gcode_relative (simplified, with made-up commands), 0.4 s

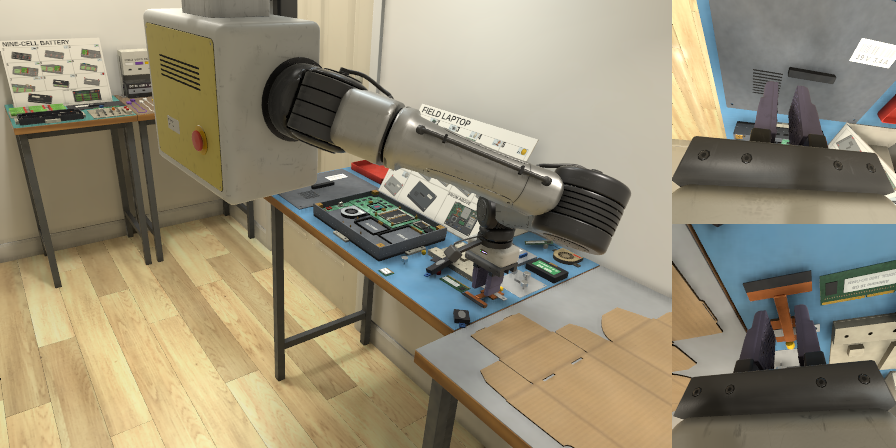R 416 -308 33, 0 0 -100, 8 100 0, 23. L 451 413 125, 0 0 -100, 100 -8 0, 15. Base. Camera -433 -840 624, 57 70 -44, 79 -62 3

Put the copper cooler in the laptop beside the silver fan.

T1 G91 G1 X-0.1 Y-0.2 Z-14.0
